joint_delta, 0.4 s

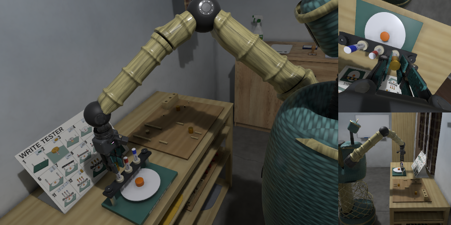R joints 133 -3 47 90 -37 -58 59, 697 191 182, 0 0 -100, -1 100 0, 23. Torso joints 541. Base. Camera 105 595 794, 51 -68 -53, -84 -52 -13

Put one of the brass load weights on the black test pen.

R500499500500500500501517 B500500500
